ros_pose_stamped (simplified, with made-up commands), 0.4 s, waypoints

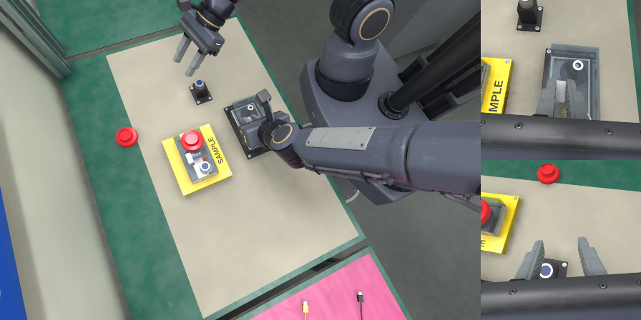R 475 -319 120, 65 16 -74, 24 -97 0, 44. L 371 -117 85, 0 -66 -75, -100 0 -1, 13. Camera 562 127 687, -19 -24 -95, -91 42 7
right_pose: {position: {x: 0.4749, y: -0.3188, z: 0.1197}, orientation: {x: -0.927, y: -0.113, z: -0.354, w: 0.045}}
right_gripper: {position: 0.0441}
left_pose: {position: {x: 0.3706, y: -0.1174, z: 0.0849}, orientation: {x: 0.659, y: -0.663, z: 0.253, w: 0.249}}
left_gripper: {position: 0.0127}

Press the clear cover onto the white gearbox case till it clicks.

right_pose: {position: {x: 0.4750, y: -0.3184, z: 0.1197}, orientation: {x: -0.927, y: -0.113, z: -0.354, w: 0.045}}
left_pose: {position: {x: 0.3716, y: -0.1172, z: 0.0812}, orientation: {x: 0.659, y: -0.663, z: 0.253, w: 0.249}}
left_gripper: {position: 0.0003}
